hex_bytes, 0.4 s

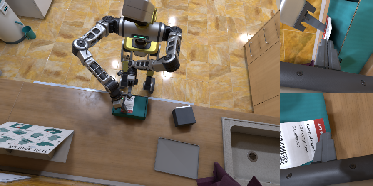R -35 1030 289, 37 82 -44, -12 -43 -90, 0. L -17 1027 393, -13 21 -97, 3 98 21, 0. Base. Camera 1120, 5 93 37, 100 -5 0

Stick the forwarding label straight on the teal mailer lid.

800800800800800800FFF807802801800800800D3A800800800
